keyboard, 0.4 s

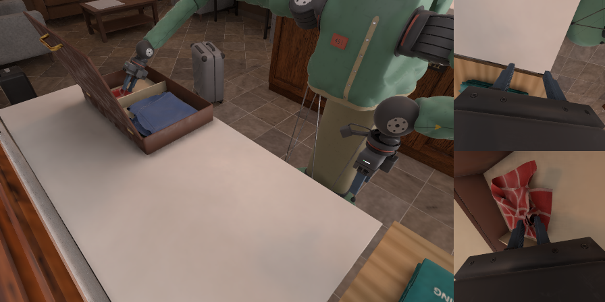R -488 694 1228, -47 77 -44, 56 64 52, 22. L 362 546 483, -5 100 -5, 73 7 68, 59. Base. Camera 736, 1 67 74, 100 -1 0

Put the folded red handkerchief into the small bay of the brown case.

R> d17 r2 w16 i1 l1 z3
